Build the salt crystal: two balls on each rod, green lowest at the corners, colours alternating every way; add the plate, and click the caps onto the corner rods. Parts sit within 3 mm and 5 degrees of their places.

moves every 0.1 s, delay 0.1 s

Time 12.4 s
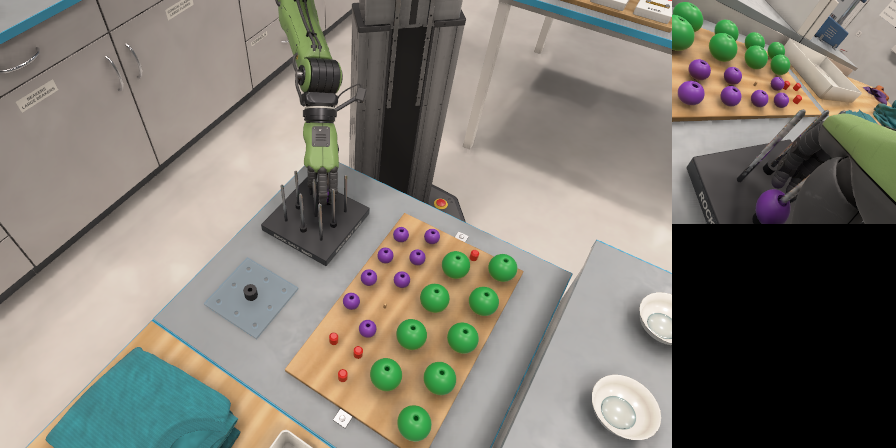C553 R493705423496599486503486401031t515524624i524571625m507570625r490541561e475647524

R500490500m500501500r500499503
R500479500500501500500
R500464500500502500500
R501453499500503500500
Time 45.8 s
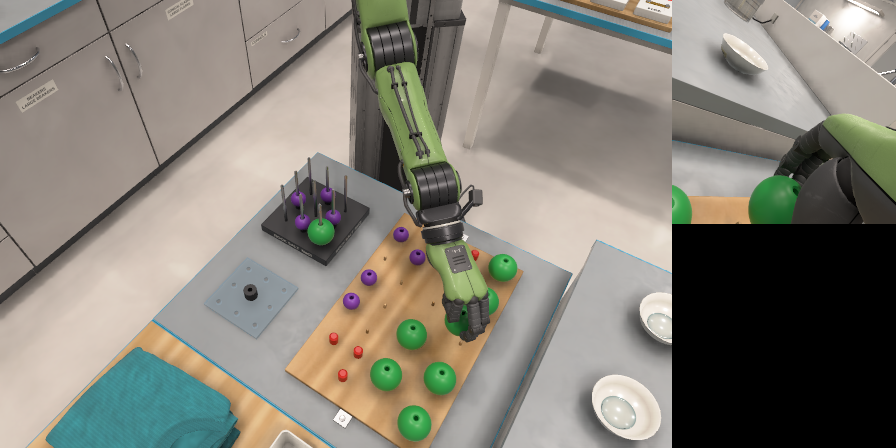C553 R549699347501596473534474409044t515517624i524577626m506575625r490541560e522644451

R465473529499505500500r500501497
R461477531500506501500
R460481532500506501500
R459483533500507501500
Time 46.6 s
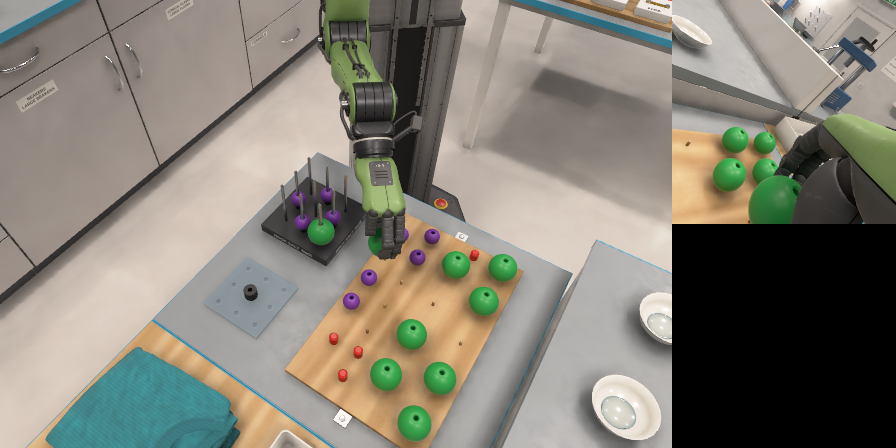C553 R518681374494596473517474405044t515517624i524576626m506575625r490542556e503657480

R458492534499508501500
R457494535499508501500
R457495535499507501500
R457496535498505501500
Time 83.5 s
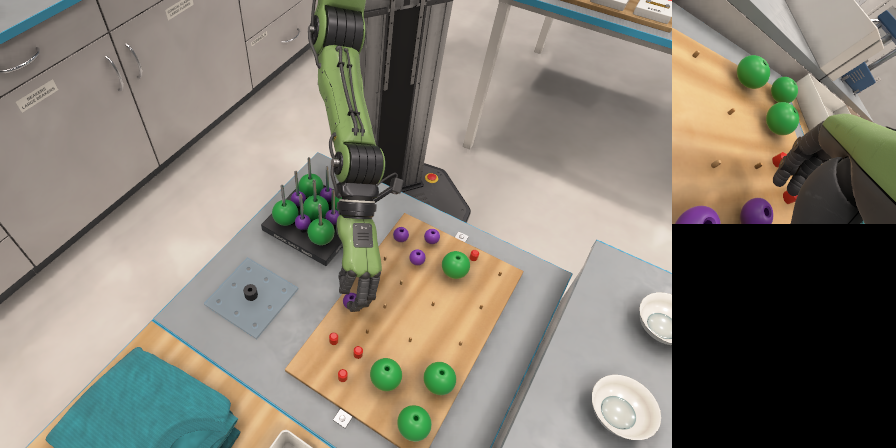C553 R505706364474594480524486404039t515520625i524574625m507574625r490540566e499645467

R500516500500499500500
R500513500t500505500i500496500m500497501
R500509501t500512500i500488500m500489501
Rm500488500
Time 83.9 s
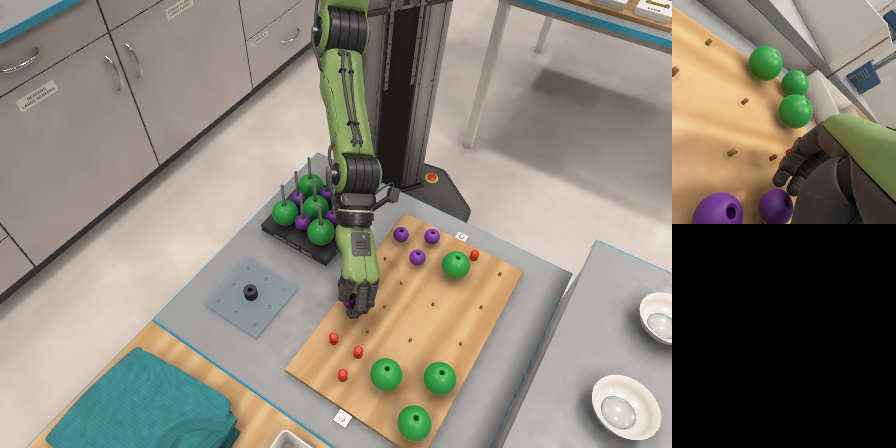C553 R505712364474594479526486404034t515522625i524572625m507572625r490540566e501644465

Rt501505499i500498499m500497499
R500501500t502511497i499496498m499499498r500500498
R500501500500500500500t502518494i499493497m499496497r500500497
R501499500
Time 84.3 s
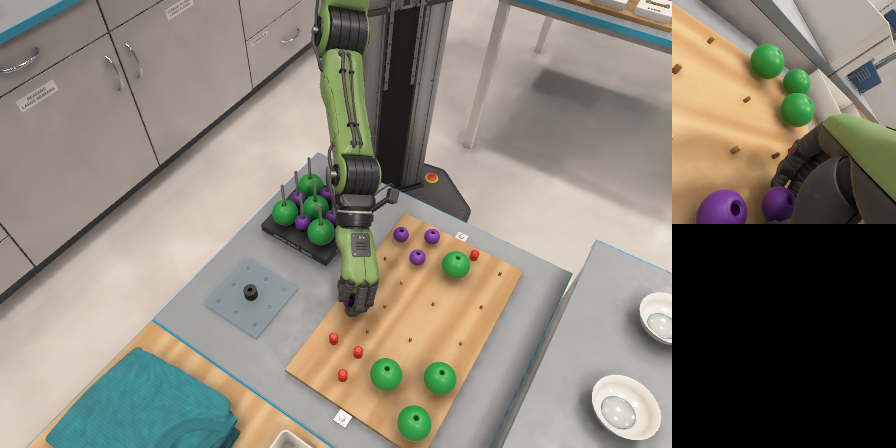C553 R505712364474594479526486404024t515528624i524568625m506567625r490540565e501644465

R501492500i499489497m500493497r500500497
R500482501500501500500m500493498r500500497
R497468506500503500500
R494459513500504500500r500501497
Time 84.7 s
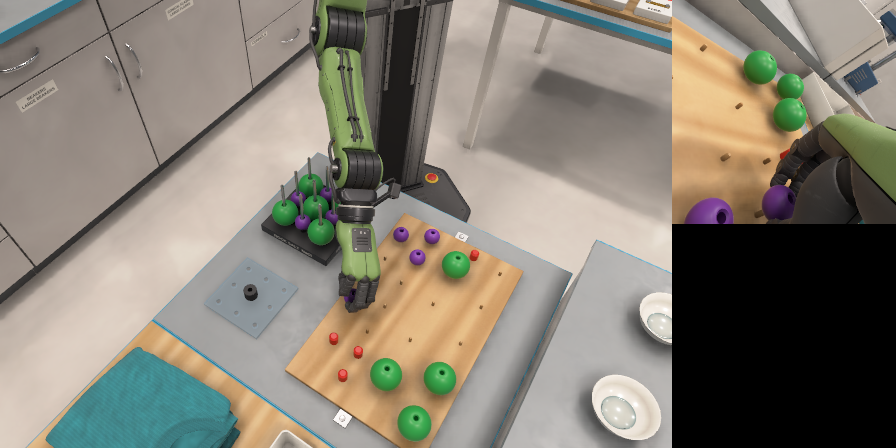C553 R505707365474594479525486404022t514529624i525567625m506566625r490540561e500645467

R490457523500505500500
R487461532500506500500
R484467539500506500500t503516496m500494498r500501497
R483472542500507500500
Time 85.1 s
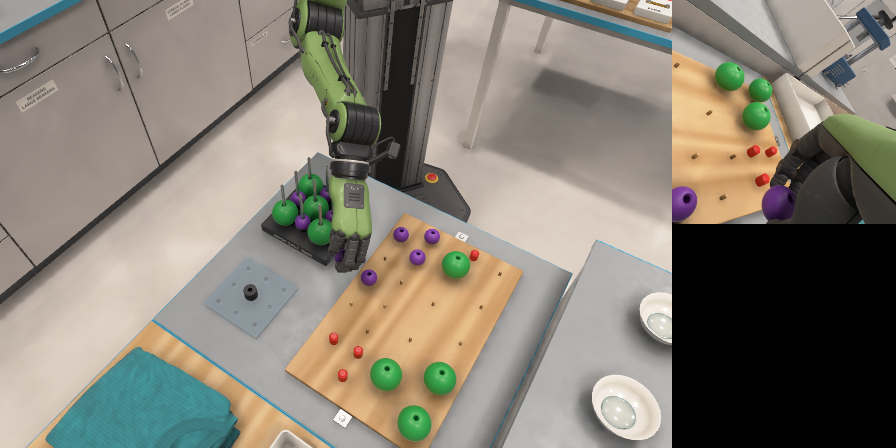C553 R500690376473594481517485403022t514529624i525567625m506566625r490541558e489647477

R482478544501507500500
R482484544501506500500
R485492536
R489498525500502500500
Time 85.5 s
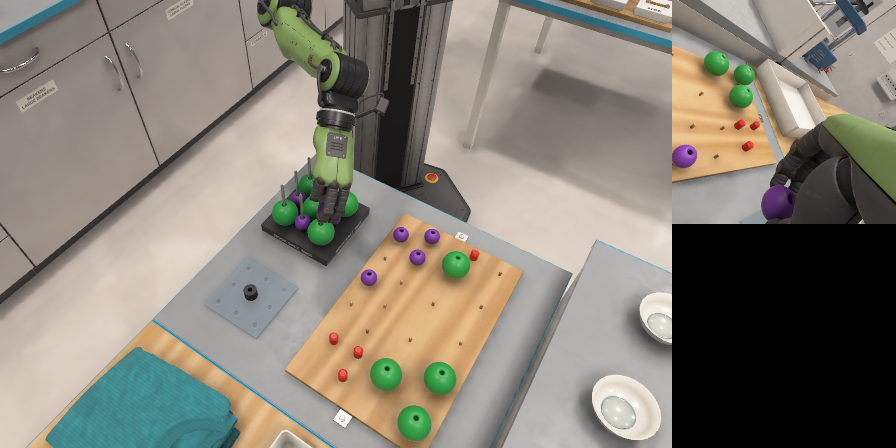C553 R493681394472594483509485402022t514529624i525567625m506566625r490542556e473645491

R494501513
hold
hold
hold
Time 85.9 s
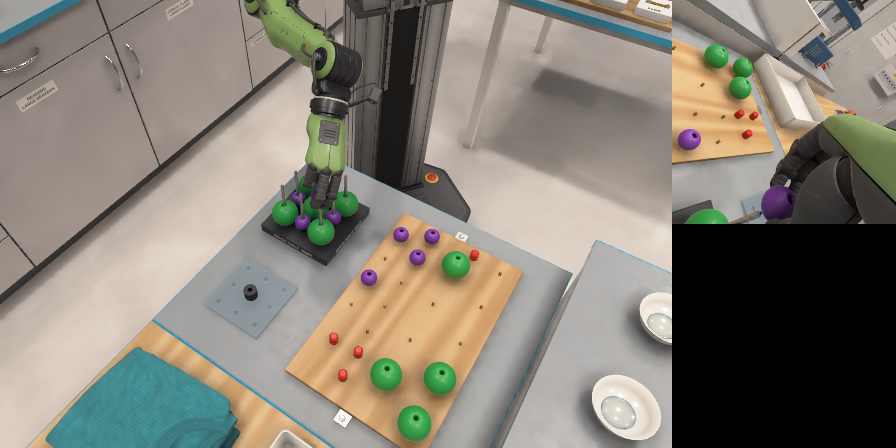C553 R491681399472594484508485401022t514529624i525567625m506566625r490542556e467643496

hold
hold
R500503502501499501500
R499506503
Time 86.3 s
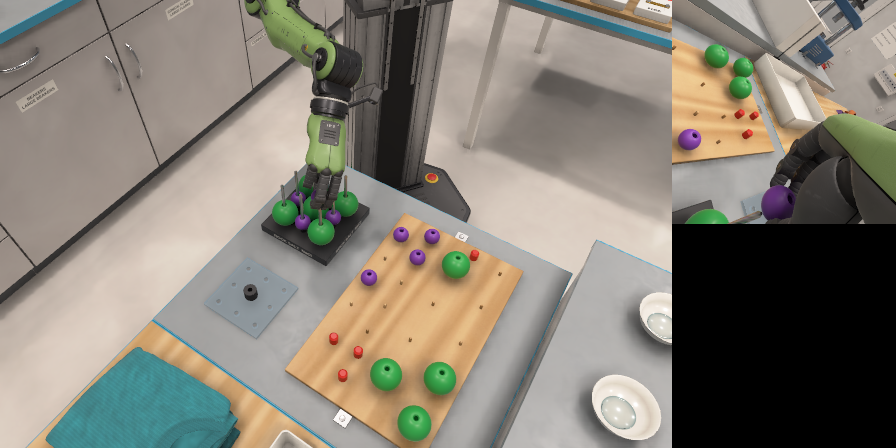C553 R491681399471594484508485401022t514529624i525567625m506566625r490542556e467643496

R499509502501498500500
R500512501500498500500
R500520501500496500500
R500528501500494500500
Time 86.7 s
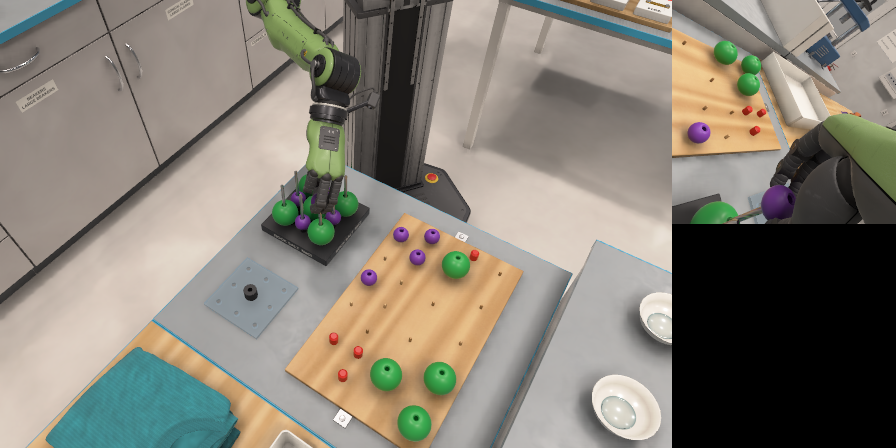C553 R490686400471594484511486402022t515529624i525567625m506566625r490542556e467643497

R500529501500495500500
R499524501500496500500t502512497i498492498m500496499r500501500
R500514501t501504499i499497499m500499499
R500505501500499500500t500499500i500501500m500501500r500499500
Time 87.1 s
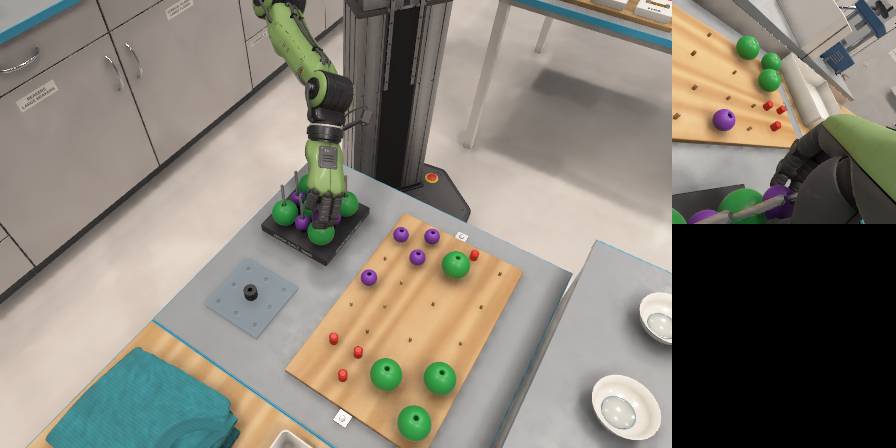C553 R490696399472594482518487402023t515529624i525567625m506566625r490542556e470645499

Rt500498500i500502500m500502500r500499500
Rt500497500i500503500m500503500
Rt500497500m500503500
Ri500502500
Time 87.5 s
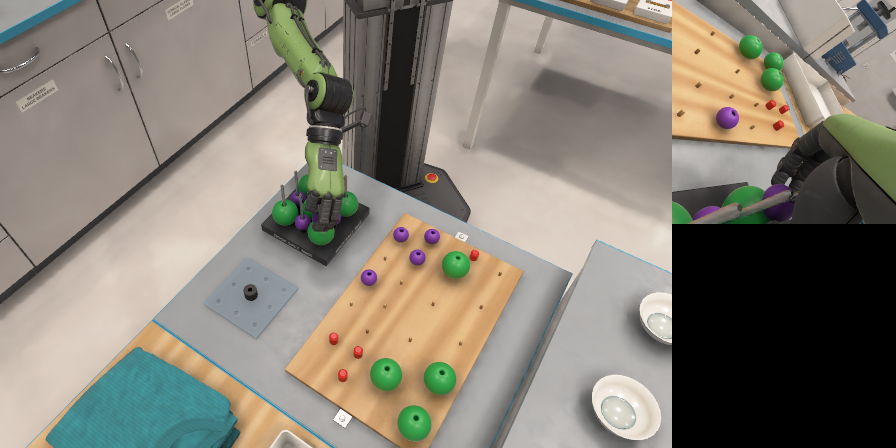C553 R490697400473594482518487403028t515527624i524571625m506568625r490542556e470646500

Rt500497500i500501500r500500501
Ri500499500r500499505
Rr500498507
Ri499499500r500498506
Rr500500505
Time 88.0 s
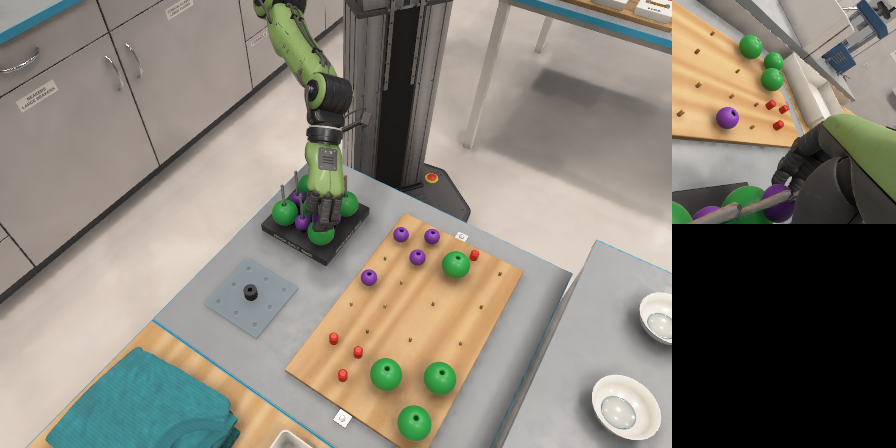C553 R490697400473594482518487403033t515523624i524571625m506570625r490540561e470646500

Rr500500503
hold
hold
R500489500500502500500
R501478499500504500500
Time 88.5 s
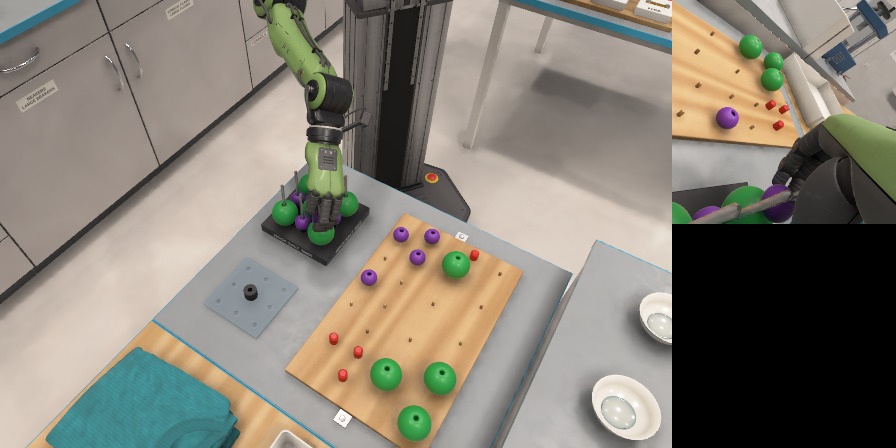C553 R490697400473594482518486403033t515523624i524571625m506570625r490540565e470646500

R504467496500506500500
R509465491500506499500t500497500i500502500m500503500
R520481480501503498500
R531505469501499496500r500500501
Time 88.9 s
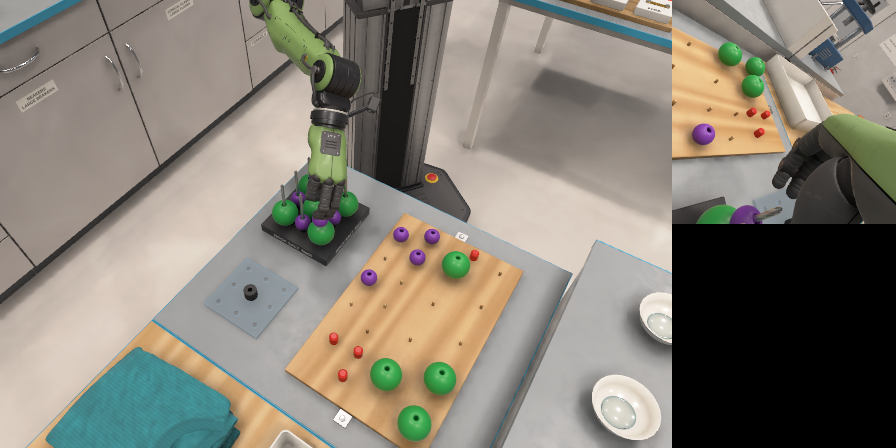C553 R491687399472594483512486402033t515523624i523571625m506570625r490540565e469644496

R535520465501497495500
R533526466500496494500
R529532470500496494500
R525536475500497495500
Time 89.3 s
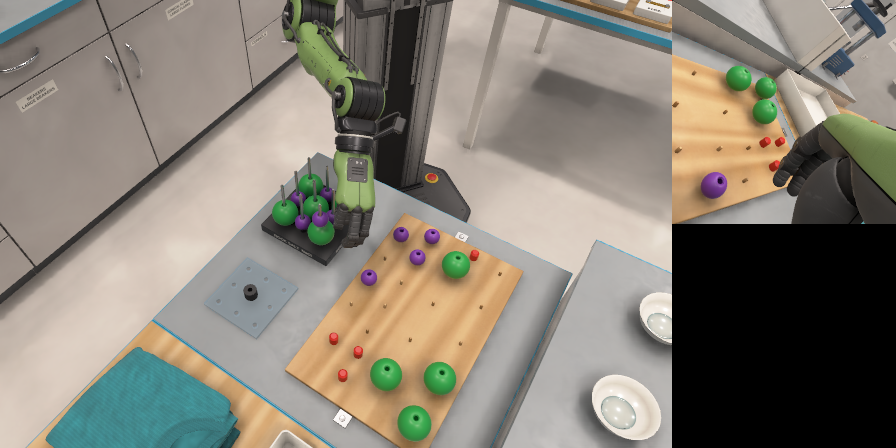C553 R506691384479596484513487402038t514520624i524573625m506573625r490540566e487650485

R516534484500498496500
R508526493499498498500
R502515498
hold
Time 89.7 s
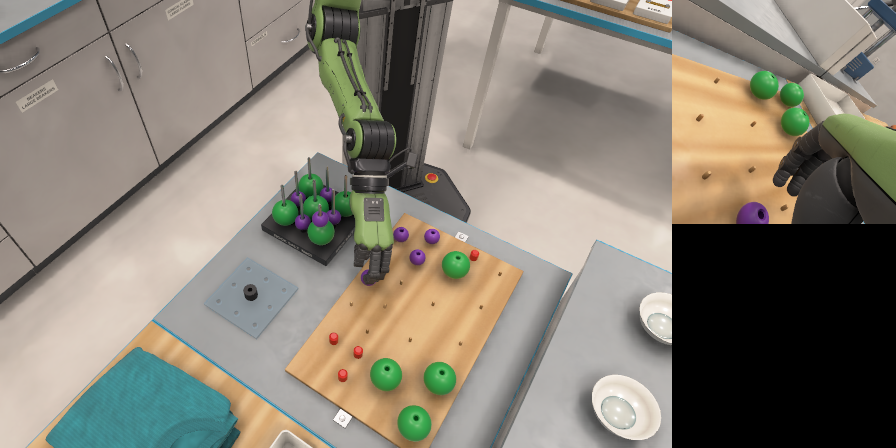C553 R513704377485598484516486402038t515520624i524573625m506573625r490540566e497650478

hold
hold
R500507501
R499514502501500500500
